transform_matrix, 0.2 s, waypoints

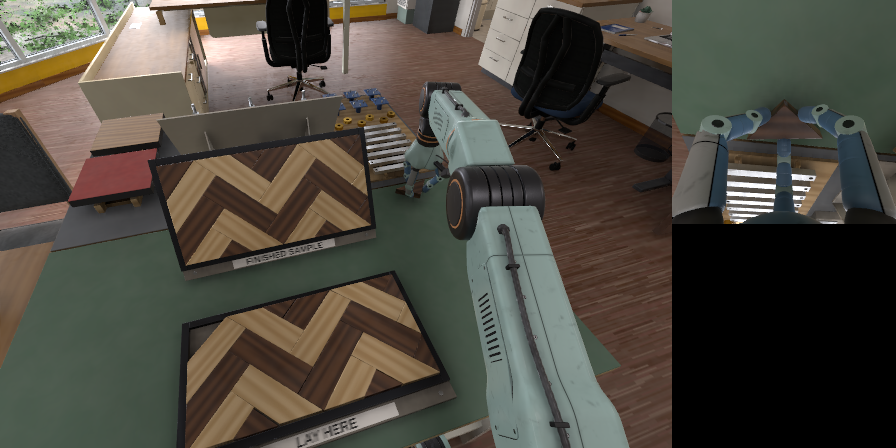R 646 -208 41, 3 1 -100, 37 93 2, 38, tips 0 -26 146, 24 14 147, -24 14 147. Base. Camera 57 188 601, 66 -19 -72, -27 -96 0
matrix: -0.930 0.367 0.034 0.646 0.367 0.930 0.007 -0.208 -0.029 0.019 -0.999 0.041; gripper: 0.038; thumb: 0.000 -0.026 0.146; index: 0.024 0.014 0.147; middle: -0.024 0.014 0.147
base: 0.000 0.000 0.000

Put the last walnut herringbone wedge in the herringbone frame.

matrix: -0.929 0.367 0.039 0.576 0.368 0.930 0.009 -0.191 -0.033 0.022 -0.999 0.088; gripper: 0.024; thumb: 0.000 -0.022 0.145; index: 0.019 0.011 0.145; middle: -0.019 0.011 0.145
